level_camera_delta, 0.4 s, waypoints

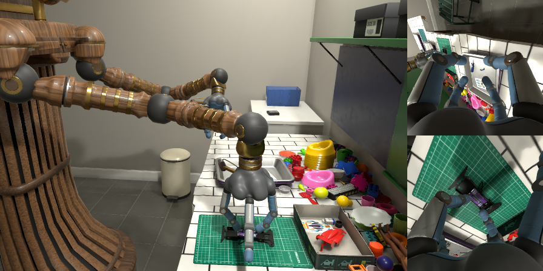R 123 498 713, 2 100 0, 99 -2 -14, 37, tips 0 -29 179, 146 0 157, 0 28 179, -146 0 157. L 48 386 1221, -8 74 -66, -64 47 61, 60, tips 0 40 179, 40 0 179, 0 -39 179, -40 0 179. Camera 544, 0 31 95, 100 0 0

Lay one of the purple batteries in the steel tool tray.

R500510505500501501501t500500500i500500501m500500500r501500501 L500500500t500500500i500500500m500500500r500500500
